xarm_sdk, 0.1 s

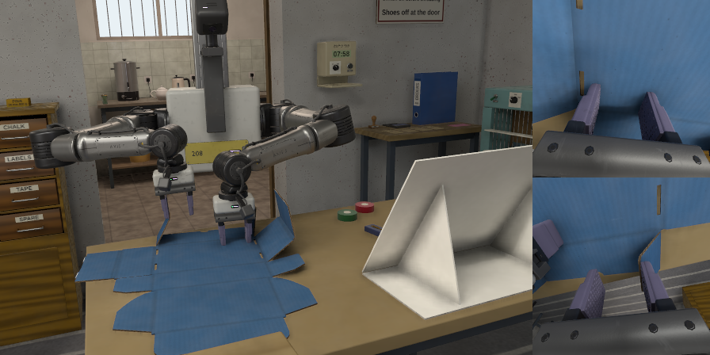R 498 -122 80, 0 6 -100, 2 -100 -6, 48. L 545 10 15, 0 0 -100, 3 -100 0, 51. Base. Camera 1623 -73 431, -96 15 -24, 16 99 -3
right.set_servo_cartesian([498.3, -121.7, 80.1, -176.7, 0.0, 1.3])
right.set_gripper_position(435)
left.set_servo_cartesian([545.0, 10.4, 14.8, 179.9, 0.0, 1.5])
left.set_gripper_position(459)
base.move(0.0, 0.0, 0.0)

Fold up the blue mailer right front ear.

right.set_servo_cartesian([496.9, -98.6, 43.0, -176.1, 0.1, 1.5])
right.set_gripper_position(453)
left.set_servo_cartesian([544.7, 11.6, 2.9, 179.9, 0.0, 1.5])
left.set_gripper_position(457)
base.move(0.1, -0.2, 0.0)
